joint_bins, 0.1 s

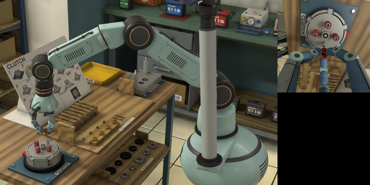R joints -37 42 68 -5 64 58, 489 370 141, 0 0 -100, 95 -32 0, 12, tips 0 -13 146, 12 8 146, -13 8 146. Torso joints 293. Base. Camera -476 1502 1049, 41 -79 -46, -88 -47 3

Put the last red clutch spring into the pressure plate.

128 128 128 128 128 128 0 128 128 128 128 128 128 128 128 128 128 128 128 128
